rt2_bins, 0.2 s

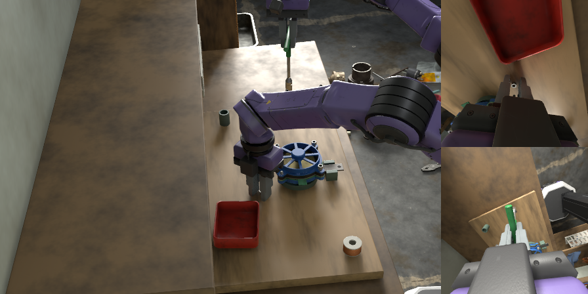R 452 -339 215, 0 0 -100, -99 17 0, 11. L 537 -15 32, 0 0 -100, 82 -57 0, 21. Base. Camera 538 1027 982, 6 -78 -62, -100 -1 -7

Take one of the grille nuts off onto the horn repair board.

0 128 128 128 128 128 128 255 128 128 136 128 128 128 198 128 128 128
